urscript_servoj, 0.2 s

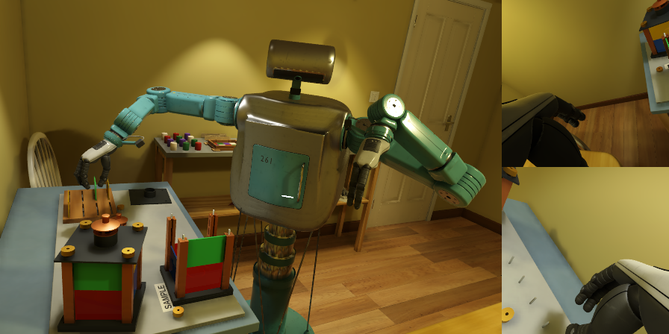R joints 99 93 -100 117 51 -54 58, 462 -482 955, 8 -2 -100, 94 -34 8, 27, tips 15 26 124, 24 68 126, 7 68 125. L joints 61 66 -17 143 76 -109 58, 379 285 1100, 0 0 -100, -100 0 0, 96, tips 15 12 123, 21 -106 124, 4 -106 125. Torso joints 290. Base. Camera 1226 361 1384, -88 -37 -29, -42 90 11
servoj([1.7248, 1.6288, -1.7491, 2.0456, 0.8940, -0.9442, 1.0075]) # right
rq_move(183) # right
set_thumb([0.015, 0.026, 0.124]) # right
set_index([0.024, 0.068, 0.126]) # right
set_middle([0.007, 0.068, 0.125]) # right
servoj([1.0645, 1.1450, -0.3047, 2.5001, 1.3189, -1.8941, 1.0126]) # left
rq_move(0) # left
set_thumb([0.015, 0.012, 0.123]) # left
set_index([0.021, -0.106, 0.124]) # left
set_middle([0.004, -0.106, 0.125]) # left
set_torso([0.290])
set_base([0.000, 0.000, 0.0000])

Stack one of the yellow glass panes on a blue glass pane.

servoj([1.6912, 1.6792, -1.7549, 1.9407, 0.8779, -0.9031, 1.0298]) # right
set_middle([0.007, 0.067, 0.125]) # right
servoj([1.0740, 1.1424, -0.3054, 2.4989, 1.3236, -1.9004, 1.0137]) # left
set_torso([0.288])
set_base([0.000, 0.000, 0.0003])
